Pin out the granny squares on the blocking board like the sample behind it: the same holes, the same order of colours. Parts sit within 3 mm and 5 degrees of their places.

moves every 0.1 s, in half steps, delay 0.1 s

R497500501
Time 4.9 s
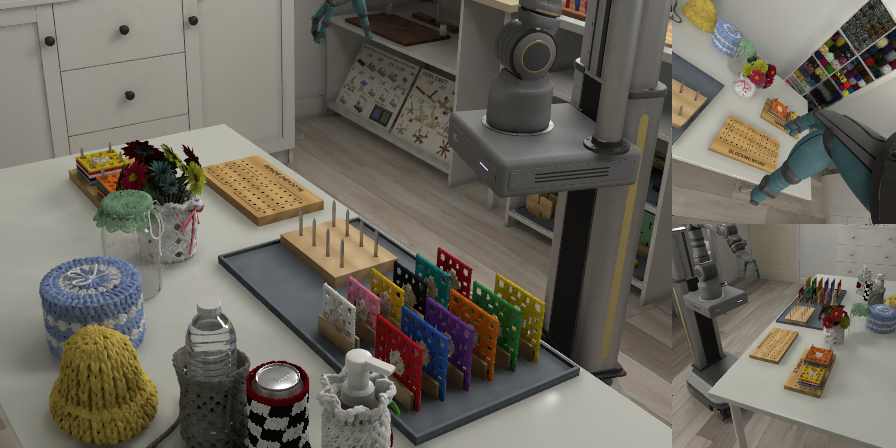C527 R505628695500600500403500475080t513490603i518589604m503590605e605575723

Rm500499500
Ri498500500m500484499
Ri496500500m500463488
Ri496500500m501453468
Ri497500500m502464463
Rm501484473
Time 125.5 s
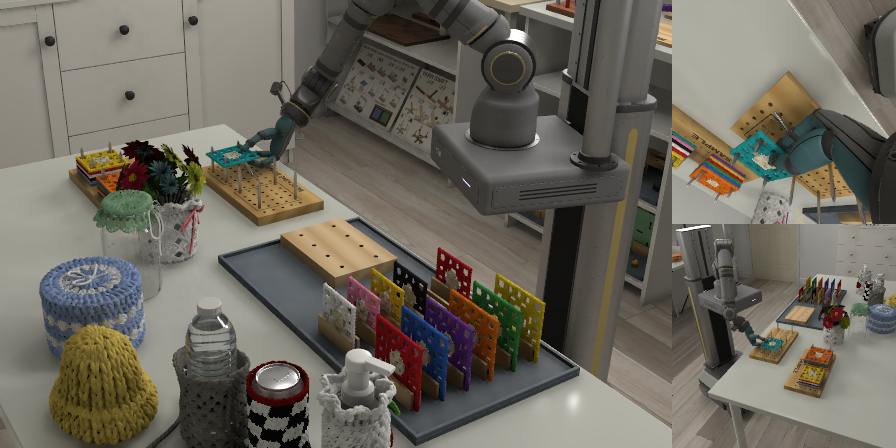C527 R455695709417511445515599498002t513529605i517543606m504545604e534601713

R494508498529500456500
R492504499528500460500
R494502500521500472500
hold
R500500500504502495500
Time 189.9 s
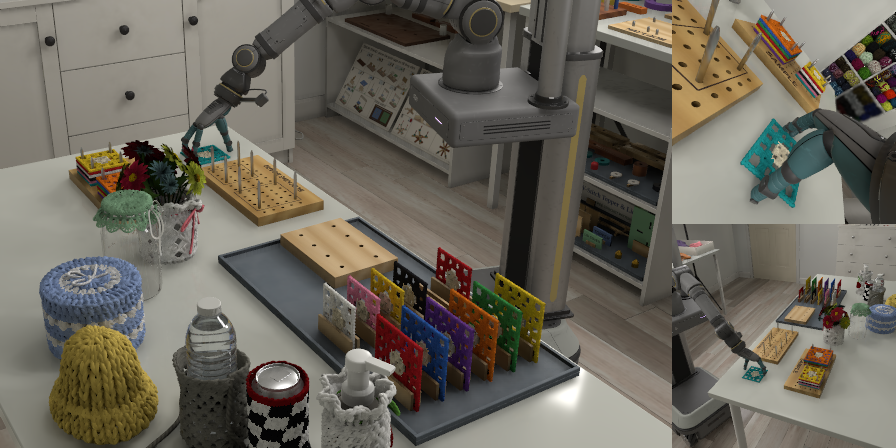C527 R433706738498600499416497446080t513491604i518585605m503587605e519618771

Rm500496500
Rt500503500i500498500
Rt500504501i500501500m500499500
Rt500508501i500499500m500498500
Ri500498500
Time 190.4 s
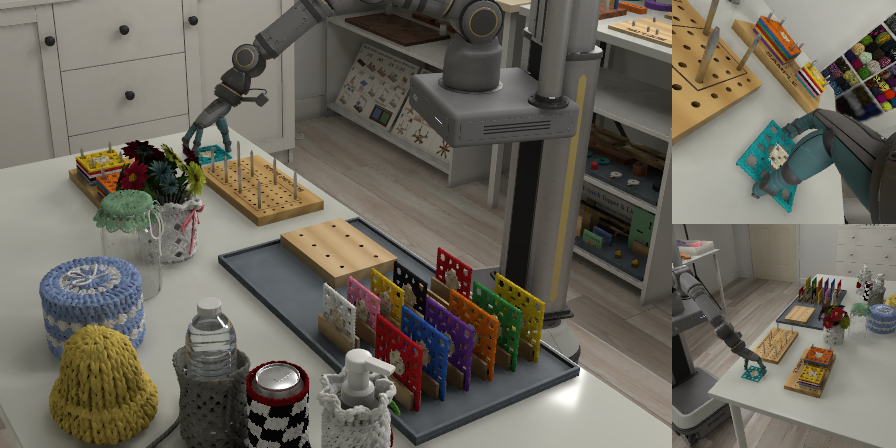C527 R433705738498600499416497446076t513496605i517584606m503585605e519618771

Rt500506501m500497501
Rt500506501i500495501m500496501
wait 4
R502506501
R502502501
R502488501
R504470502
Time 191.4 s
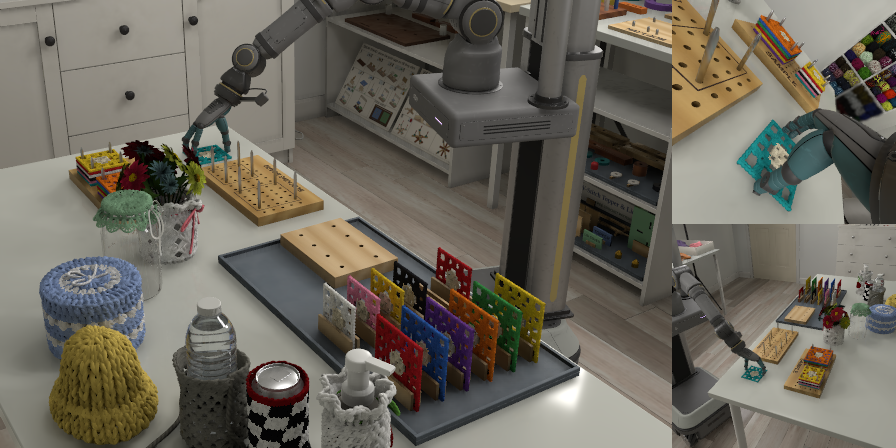C527 R433705738498600499416498446074t513497605i517584606m503585605e519618771

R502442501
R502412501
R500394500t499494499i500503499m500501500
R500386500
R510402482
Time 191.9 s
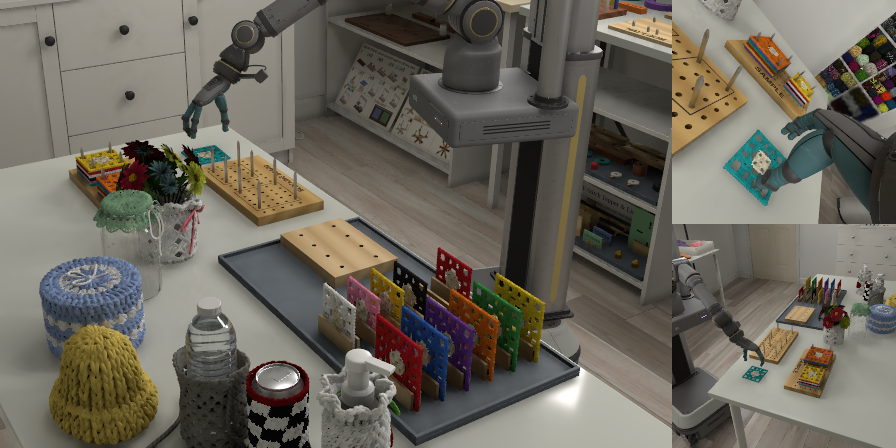C527 R433690738499600499416499446069t513500606i517581606m503582606e522611769

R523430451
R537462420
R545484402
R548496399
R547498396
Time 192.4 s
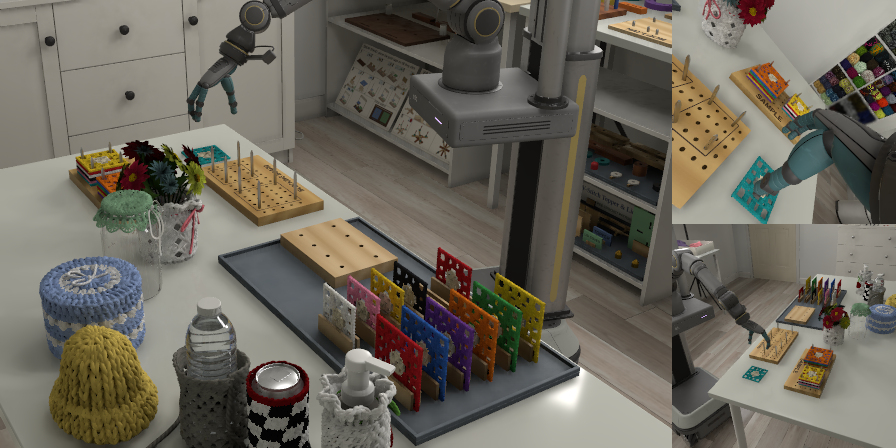C527 R440679723499600499416499446074t512496605i518583606m503582606e530602761

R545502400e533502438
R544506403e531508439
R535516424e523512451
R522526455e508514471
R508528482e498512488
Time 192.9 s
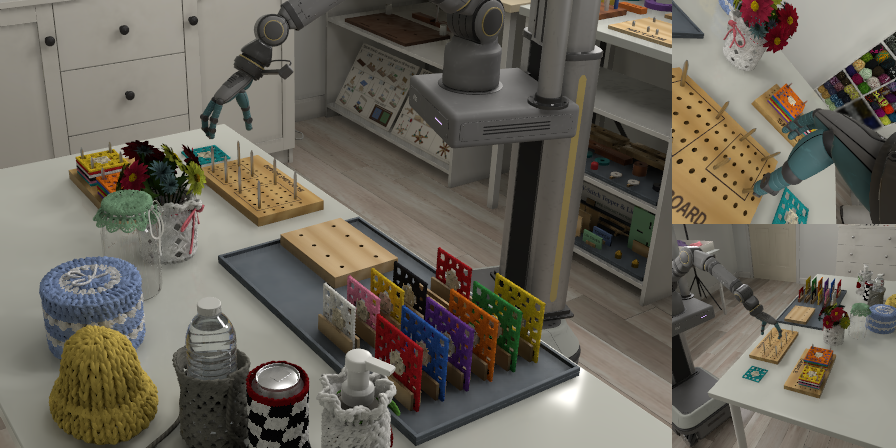C527 R448680705499600500416499446074t512496605i518583606m503583606e535603751

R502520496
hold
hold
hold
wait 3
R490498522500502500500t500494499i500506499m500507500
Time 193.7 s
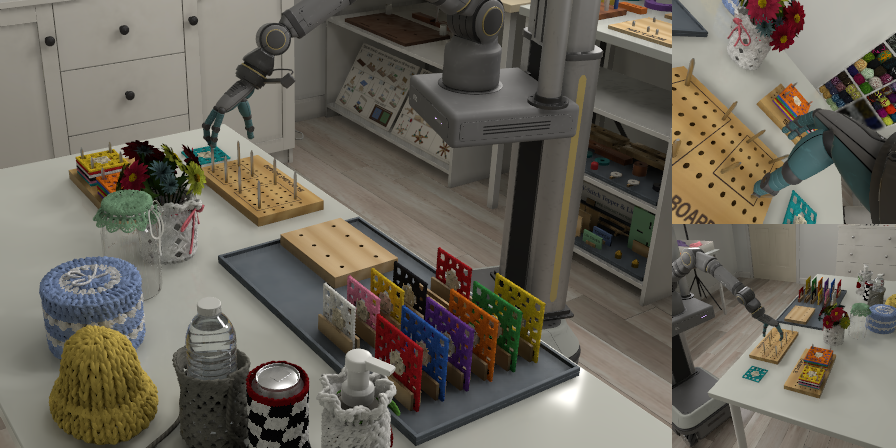C527 R449684704499600500416499446074t512496605i518583606m503583606e535605750

R479496543t500489496i500510496m500511497
R461492575
R450490596500502500500m500505498
R441490612500504500500
R439496615
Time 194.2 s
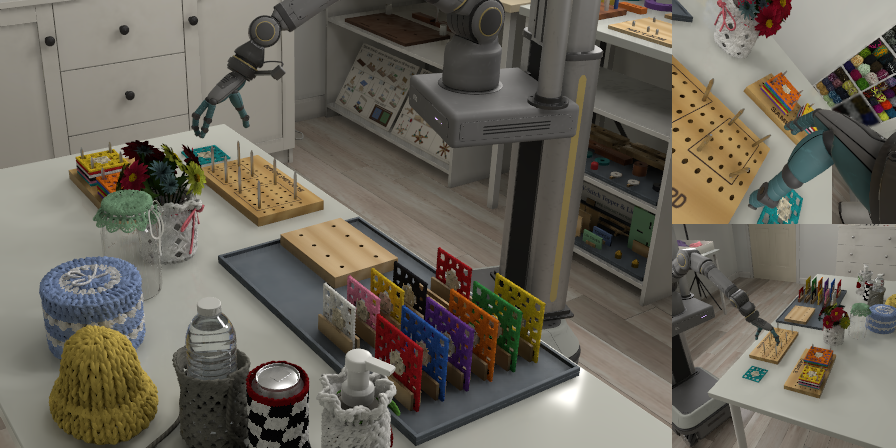C527 R441682719499600500415499447080t512486601i517590604m503593603e530604758

R441514616498506499500
R445536607
R460560578500504500500
R475576548500504500500
R489570519
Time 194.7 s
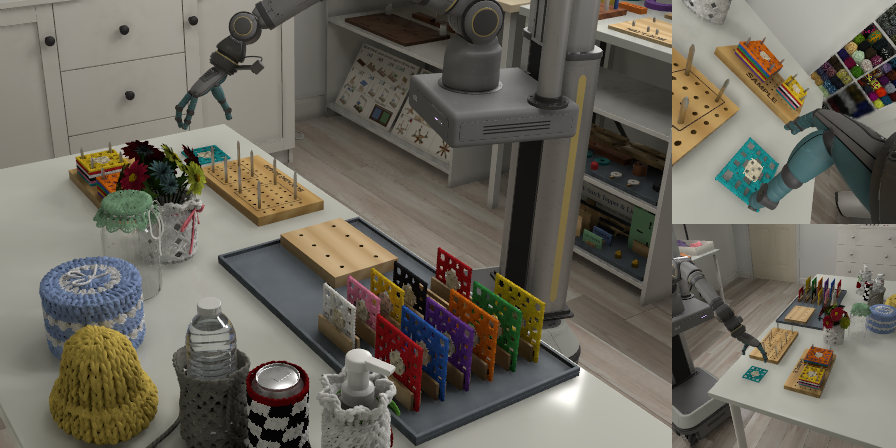C527 R431689738500600499413499450080t512485601i517590604m503593603e524610767

R496554509
R499530502
hold
hold
hold
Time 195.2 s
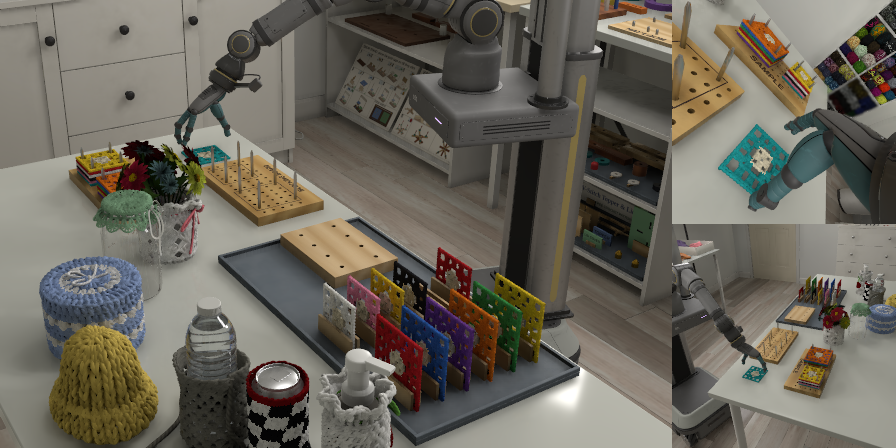C527 R430698739500600499413499451080t512485601i517590604m503593603e520616768

hold
hold
R502498501
hold
hold
R500498500
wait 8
R500512500
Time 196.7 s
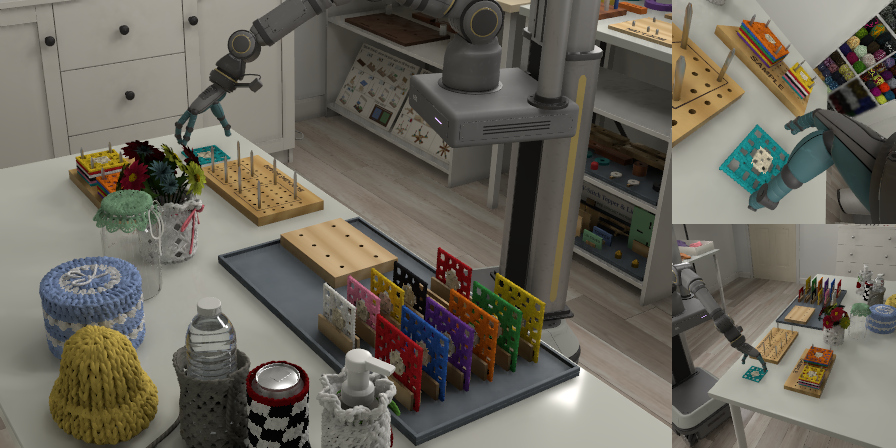C527 R430698739500600499413499451080t512485601i517591604m503593603e520616768

R500526500
R500538500
R500540500
R500536500502498501500
R499530502
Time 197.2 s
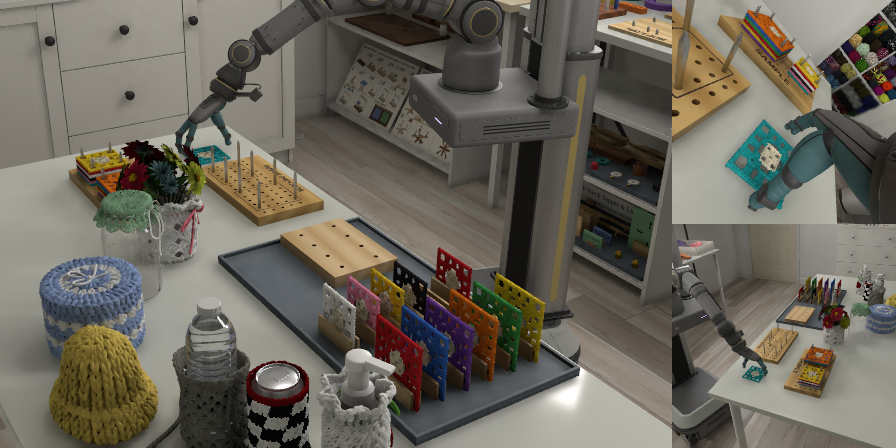C527 R430705739500600499413499451080t512485601i517591603m503593603e519620769

R499518502
hold
R500502500
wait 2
Rt500502502i500495502m501498502
Rt500508503i500493502m500492502
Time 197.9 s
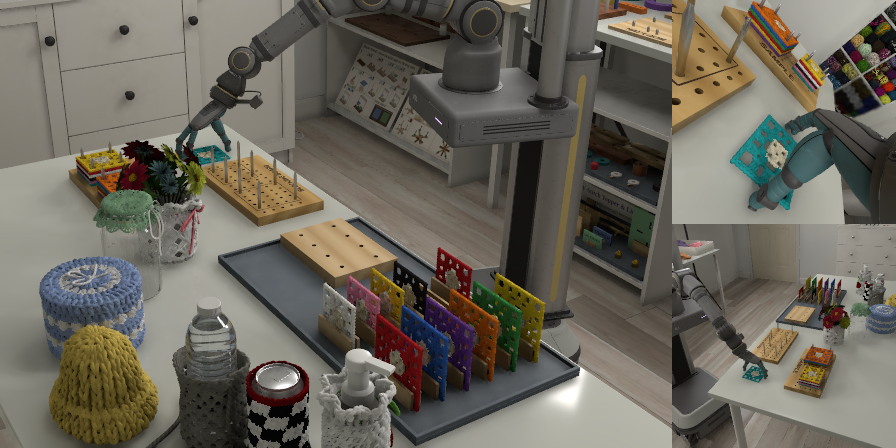C527 R430707739499600500413499450080t512485601i517591603m503593603e518621769

Rt500511503m500489502
Rt500507502i500495500m500495501
Rt500506501
Rt501500501i500498501m500498501
Rt501504502i500496502m500496501
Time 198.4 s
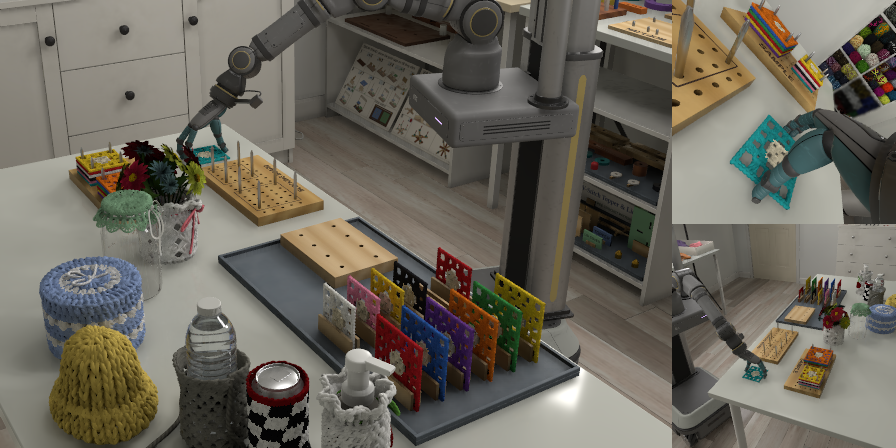C527 R430706739499600500413499450080t512492603i517585604m503588604e518621769

Rt501507502i500494502m500495501
Rt500507502
hold
Rt500507502i500494501m500495501
hold
hold
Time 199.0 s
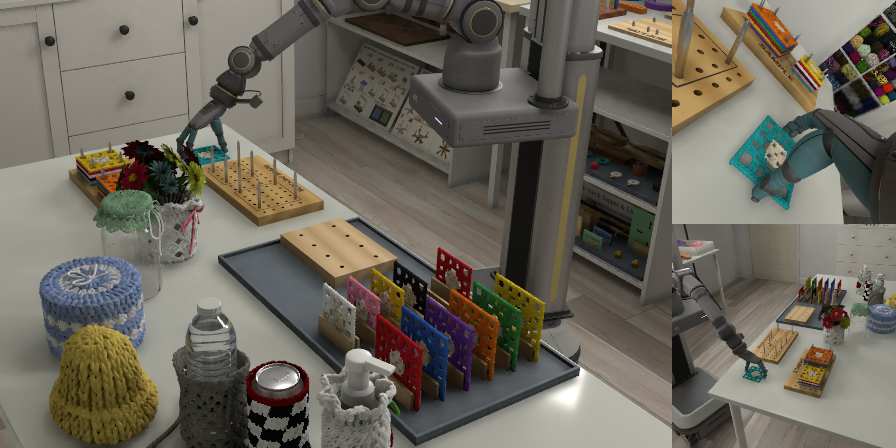C527 R430706739498600500413499450080t512492604i518584605m503587605e518621769

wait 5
R502502501
R502498501
R502496501
R501492503
R501486503
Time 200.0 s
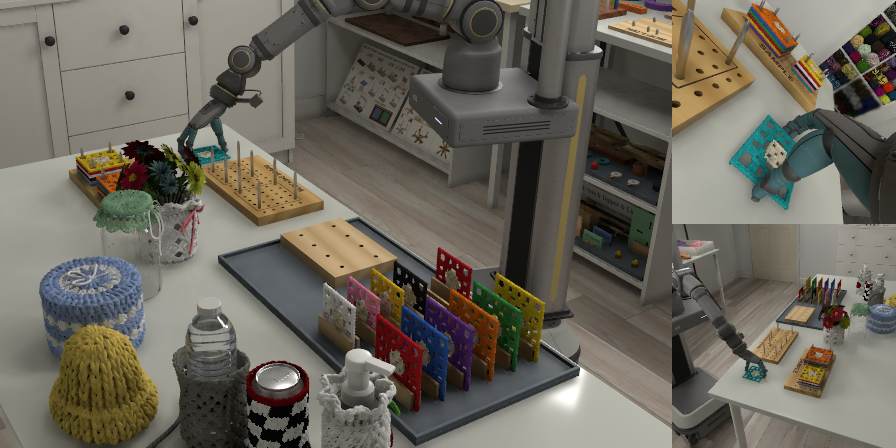C527 R430706739499600500413499450079t512492604i518584605m503585605e519621769

R499484502
R500488500
R500492500
hold
Ri499494501m501499500
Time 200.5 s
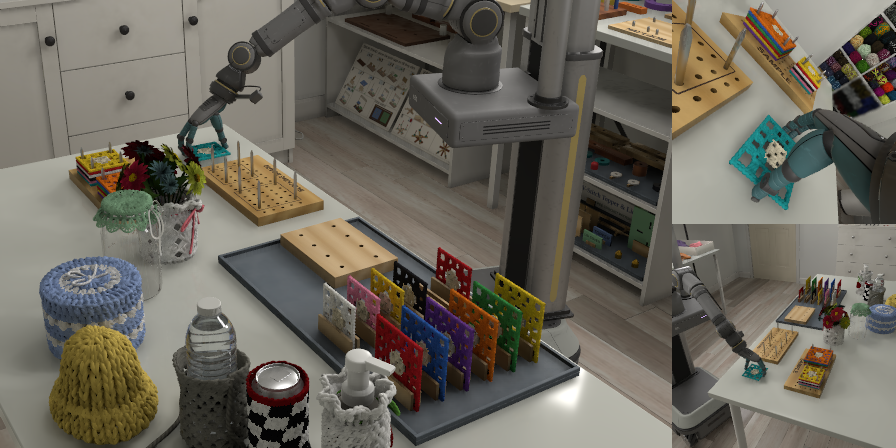C527 R430704739499600500413499450079t512492604i518584605m503585605e519620768

hold
hold
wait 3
R500476500
R500452500
R501418498
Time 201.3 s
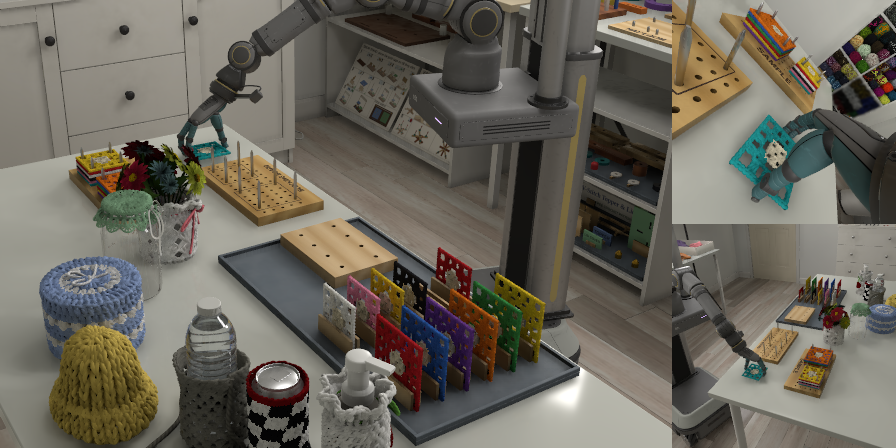C527 R430703739499600500413499450080t512492604i517584605m504585605e519619768

R504400495
R513398475499498502500
R527410453
R541442426500496500500
R550468408502496501500
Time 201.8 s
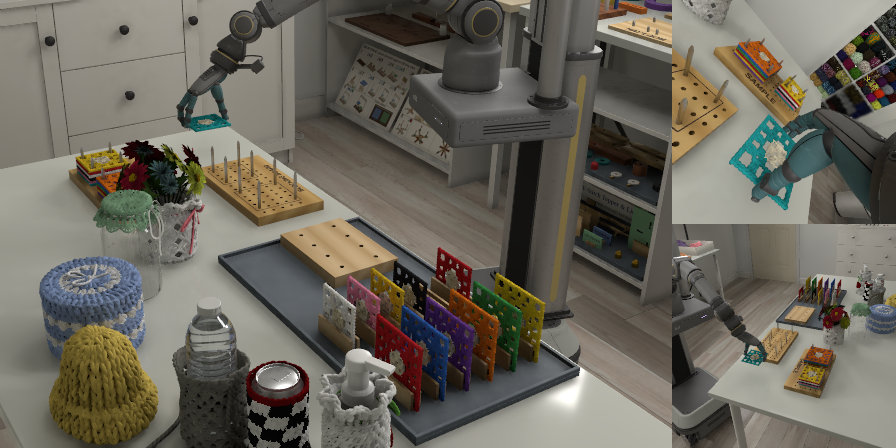C527 R432684735498600500414498449080t512492604i517584605m504585605e525608766

R555490397
R556498396501496503500e540488439
R554500395e537494440
R551504402e535500443
R538510427
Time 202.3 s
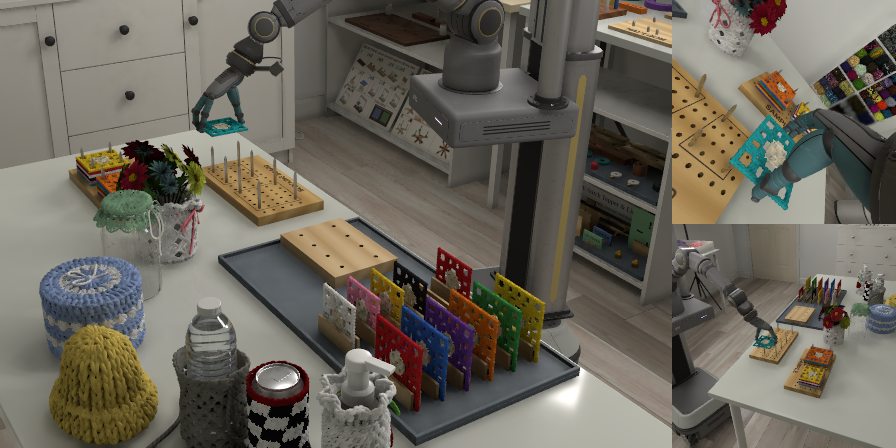C527 R443681714497600501415498447080t512492604i517584605m504585605e533603755

R525520456
R512518481
R505510493
hold
hold
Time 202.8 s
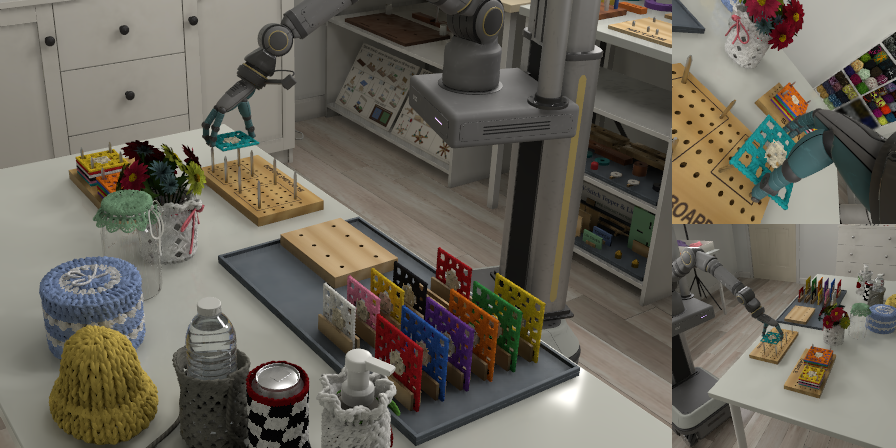C527 R449684704497600501415498447080t512492604i517584605m504585605e536604749

hold
Rt500507502i500493501m500499500
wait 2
R499504502
R499512502500498500500
R499522502
R499530502
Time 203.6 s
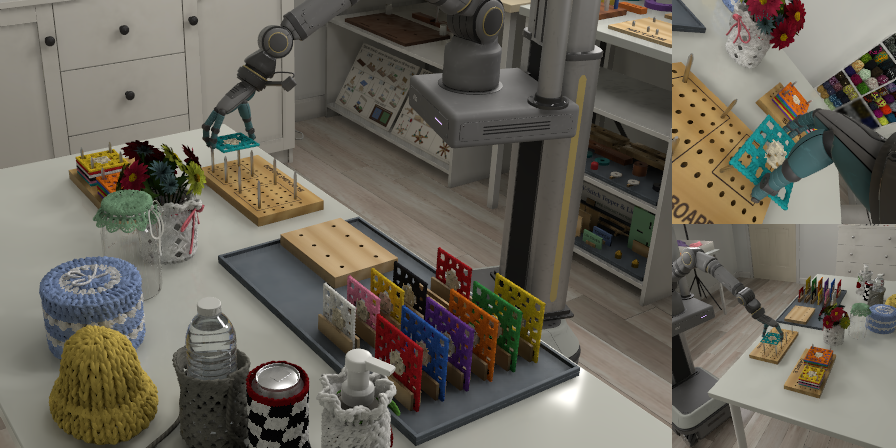C527 R449685704497600501416498447080t512492604i518583605m504585605e535605749

R499536502
R499538502
R502538501
R501538503
R501538503
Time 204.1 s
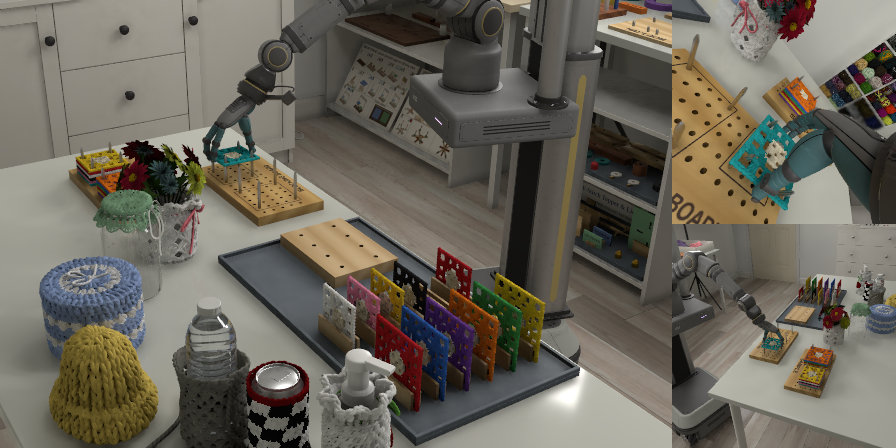C527 R449693704497600501416498446080t512492604i518583605m504585605e533608749

R499538502
R499536502
R500530500
R500520500
hold
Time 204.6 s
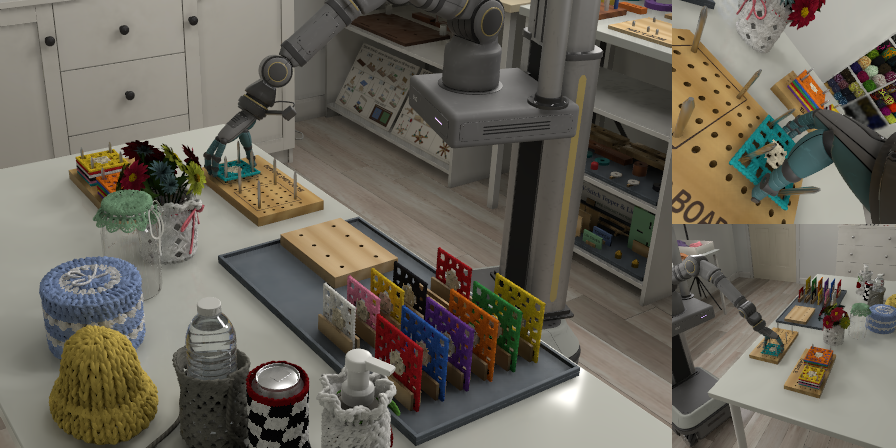C527 R449700704497600501416498446080t512492604i518583605m504585605e531612749

hold
hold
Rt501505502i500496501
Rt500502500i500499500
Rt500499500i500501500m500501500
Rt500499500i500501500m500502500
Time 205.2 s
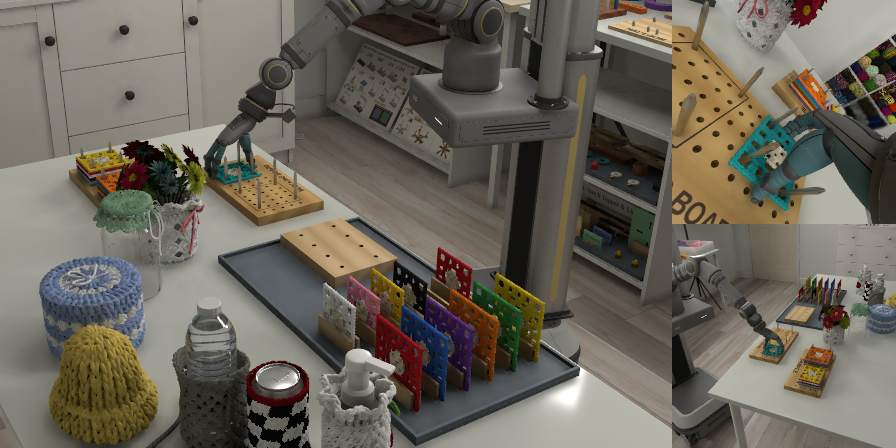C527 R449701704497600501416498446080t512491603i518584605m504585605e530613749

Rt500499500i500502500m500503500
Rt500498499i500502500m500503500
Rt500494497i500506498m500506498
Ri500507496m500506497
Rt500496498i500506497m500505498
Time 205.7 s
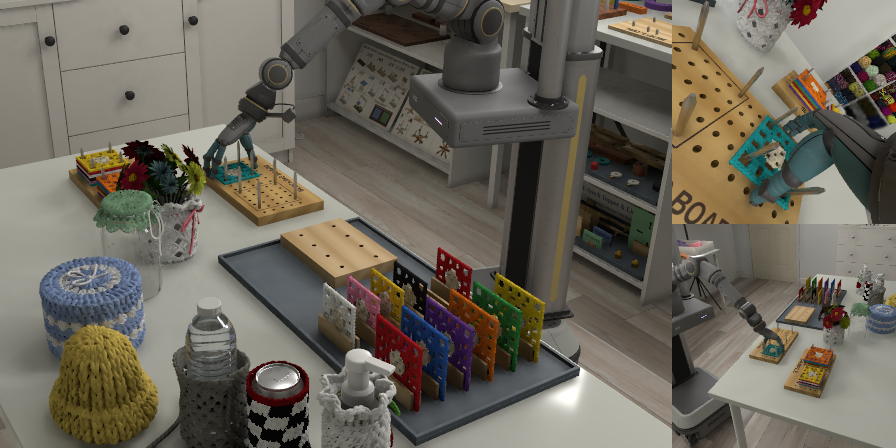C527 R449701704497600501416498446080t512487602i518589604m504590604e530613749

hold
hold
hold
R499494502
R499474502
R499448502
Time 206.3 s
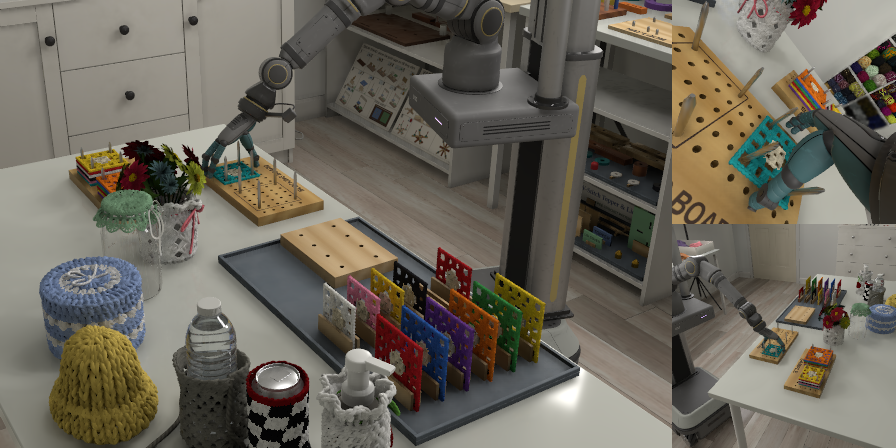C527 R448701704497600501416498446080t512485601i518594602m504594603e530613749

R500416500
R502396501
R501400503
R501418503
R499450502
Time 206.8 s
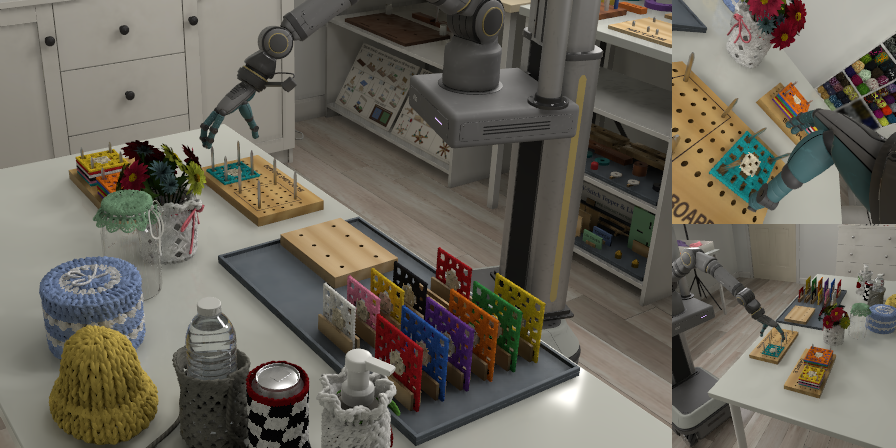C527 R449682704497600501416498446080t512485601i518594602m504594603e536603750

hold
hold
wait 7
Rt500501501i500498501
Rt500503502i500497502m500498501
Rt500504502i500496502m500497502
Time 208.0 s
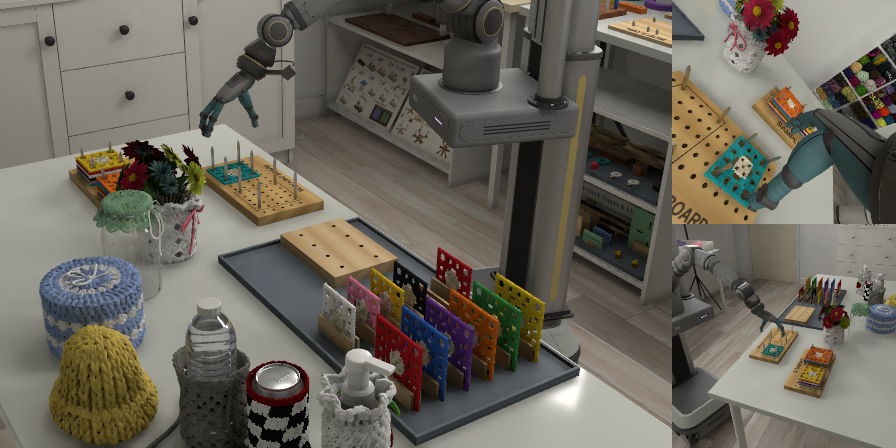C527 R449679704497600501416498446080t512485601i518594602m504594603e537602750

Rt500504502m500496502
hold
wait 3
R499500502
hold
R500500504 B500502500
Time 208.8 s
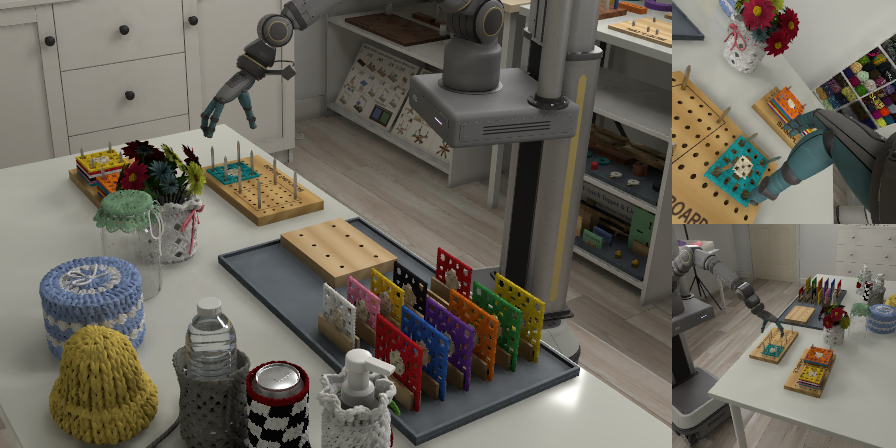C527 R448679704497600501416498446080t512489603i518589604m504590605e537603750

R499500506 B501503500
R499498508 B501503500
R497500512 B501504500
R498498514 B501505500
R501498513 B501506500
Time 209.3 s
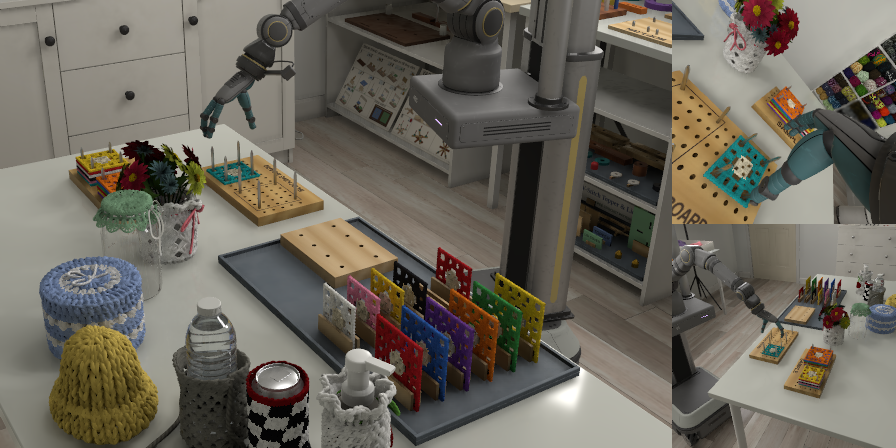C527 R448679704497600501416498446080t512489603i518589604m504590605e536602749

R500498515 B501506500
R498498519 B501507500
R498500521 B501508500
R497500523 B502508500
R499500523 B502509500
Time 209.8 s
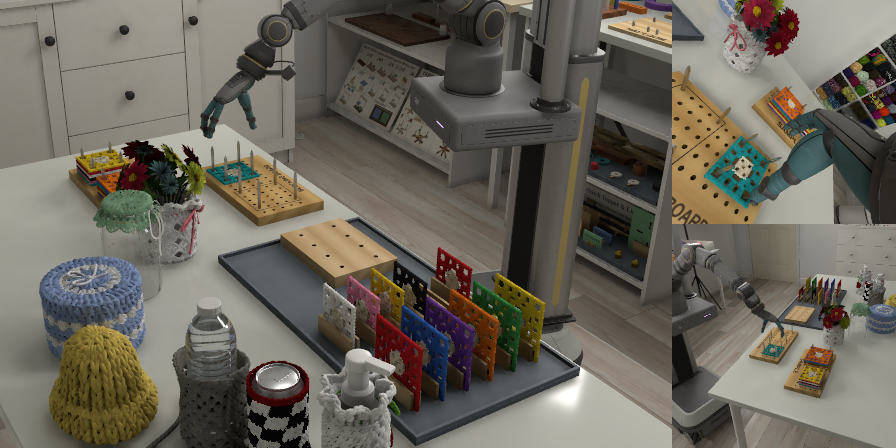C527 R448679704497600501416498446080t512489603i518589604m504590605e537601748

R497500527 B502510500
R499498528 B502511500
R499498528 B502511500
R497498532 B502512500
R497500532 B502512500
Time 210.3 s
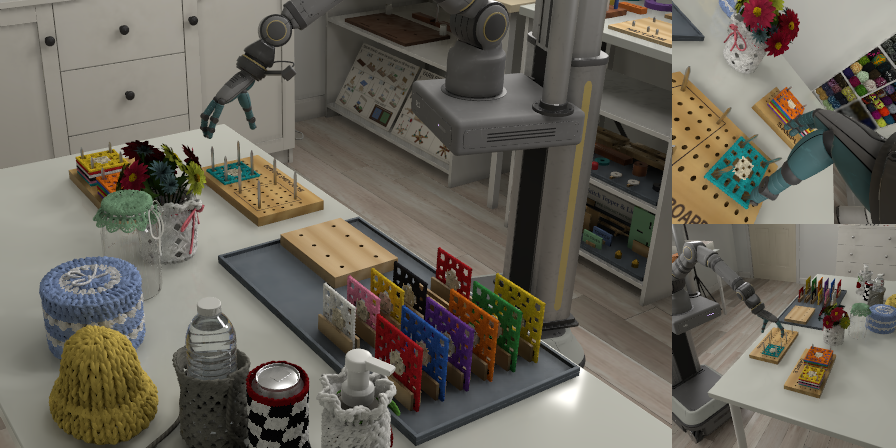C527 R448679704497600501416498446080t512489603i518589604m504590605e536599746

R497498532 B503513500
R498500534 B503513501
R498498536 B503514501
R498500536 B502515500
R497498538 B502515500
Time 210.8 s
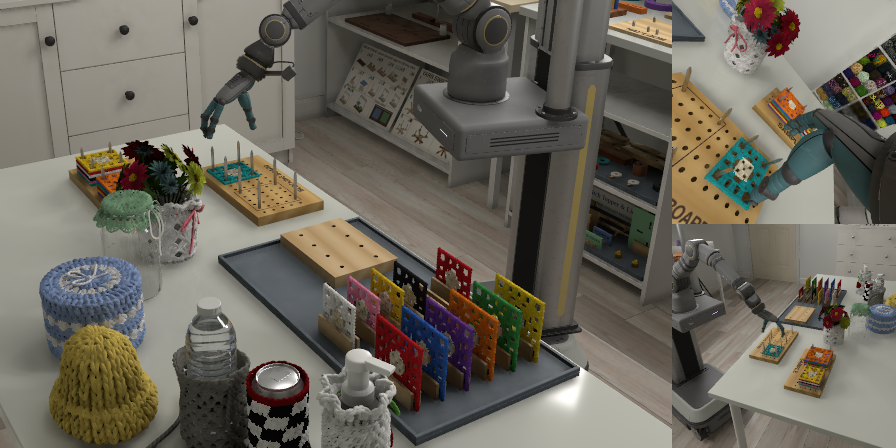C527 R449679703497600501416498446080t512489603i518589604m504590605e536597743

R496498540 B503515500
R498498540 B503516500
R497500542 B503516500
R498500540 B503516500
R496500544 B504517500
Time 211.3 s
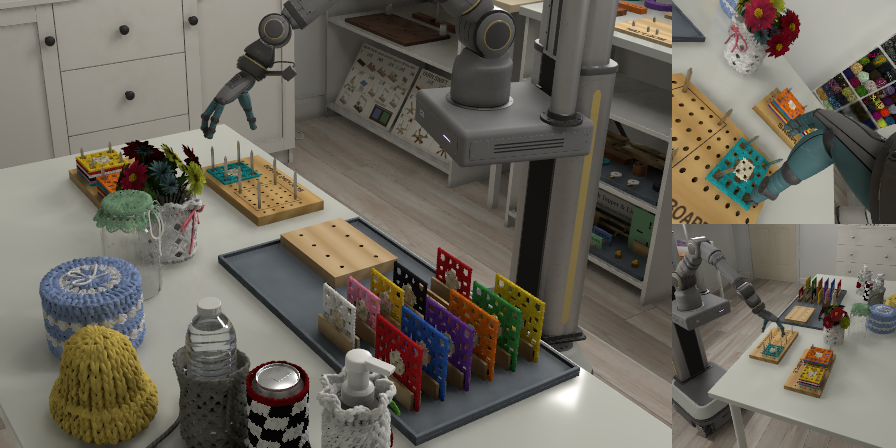C527 R449679703497600501416498446080t512489603i518589604m504590605e537595740

R494500543e498494519 B503517500
R497500542e500494520 B503517500
R498498545e499496522 B503517500
R498500545e499496523 B504518500
R496498544 B504518500
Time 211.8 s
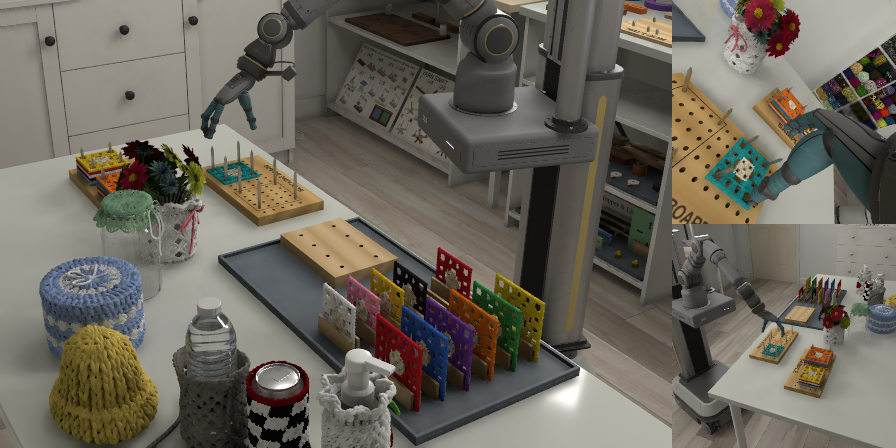C527 R449679703497600501416498446080t512489603i518589604m504590605e537594736

R496498544 B503518500
R495500546 B503517500
R497500547 B503517501
R495500546 B504518501
R496498544 B503518500
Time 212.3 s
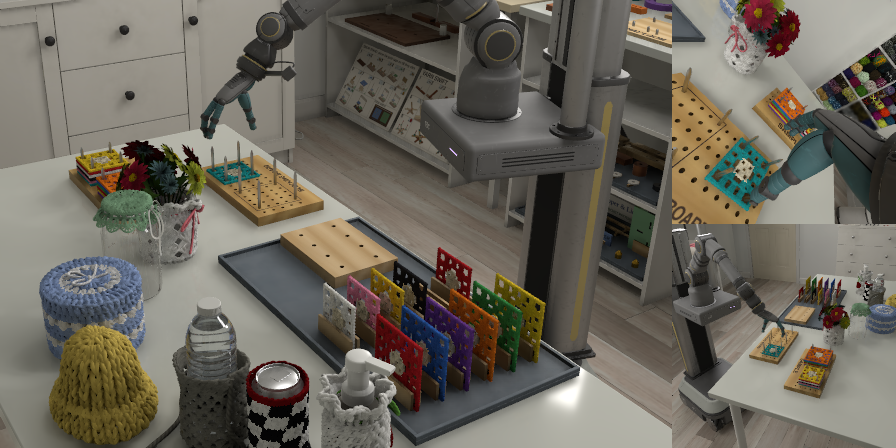C527 R449679703497600500416498446080t512489603i518589604m504590605e537593731

R497498542 B503517500
R499500543 B503517500
R496500544 B504517500
R497500542 B503517500
R497500542 B503517500
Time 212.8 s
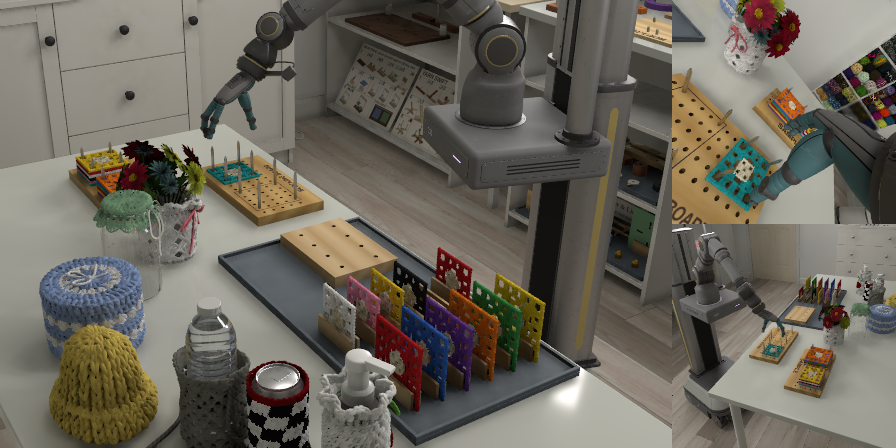C527 R449679703497600501416498446080t512489603i518589604m504590605e538593727

R497498542 B503516500
R495500541 B503516500
R496500540 B503515500
R498500539 B503515500
R497498538 B503515500
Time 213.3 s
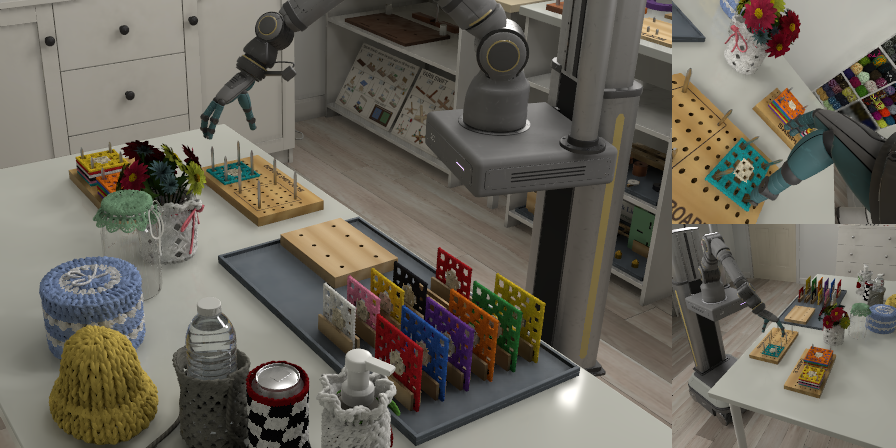C527 R449679703497600501416498446080t512489603i518589604m504590605e538593722

R497500536 B503515500
R498500534 B503514500
R498500534 B502513500
R496498533 B502512500
R497498531 B502512501
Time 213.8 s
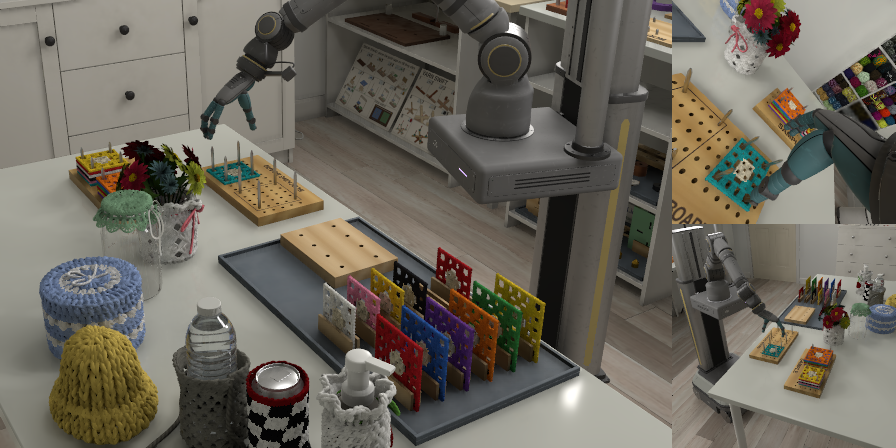C527 R449679703497600500416498446080t512489603i518589604m504590605e538594718

R496500529 B502512501
R497500527 B502511500
R498500525 B502510500
R497500527 B502509500
R499500523 B502509500
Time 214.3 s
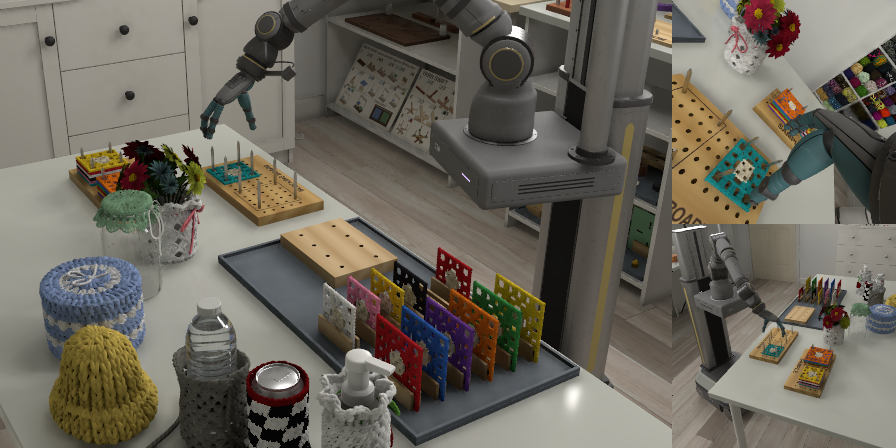C527 R448679703497600500416498446080t512489603i518589604m504590605e539595715

R499498522 B502508500
R498498519 B501507500
R498498519 B501507500
R499500517 B501506500
R499500513 B501505500
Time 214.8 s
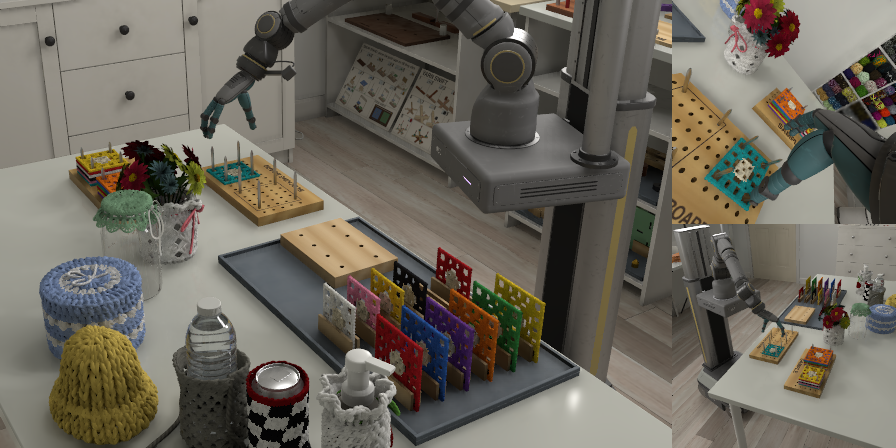C527 R449679703497600500416498446080t512489603i518589604m504590605e539595713

R500500511 B501504500
R500500509 B501504500
R499500506
R499500506 B500502500
hold
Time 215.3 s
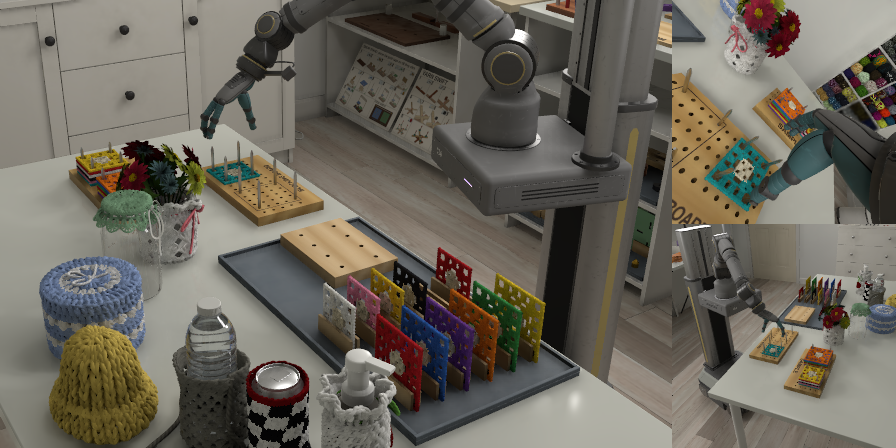C527 R448679703497600501416498446080t512489603i518589604m504590605e539596711

hold
hold
R509498480t500504501i500497501m500499500
R522498455t500511501i500488501m500493500
R542494418502498495500t500516501i500483501m500488500
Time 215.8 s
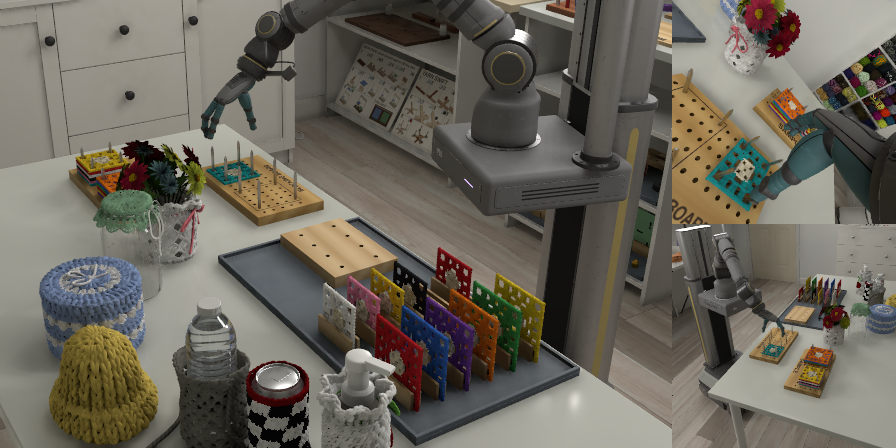C527 R449679702497600500416498446080t513492604i518588604m504589605e539595711

R562490394506496487500t500513500i500486500m500488500
R577484374509492480500t500511500i500488500m500488500
R584482367511492474500t500512500i500487500m500488500
R586480363514494473500t500513500i500487500m500488500
R583480360517498477500t500512500i500489500m500488500
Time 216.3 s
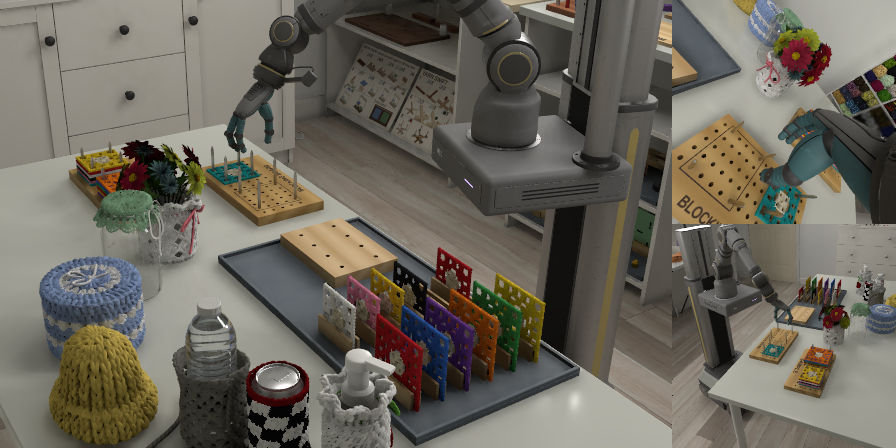C527 R464676678509599506419510443043t513512605i518564605m504570605e546588700

R577480355519502482500t500509500i500496500m500488500
R571482348518506488500t500503500i500497500m500495500
R563486342517508496500t500503500i500498500m500495500
R556488337514512504500t500502499i500497499m500499499
R552490335508512512500t500501500i500499500m500498500
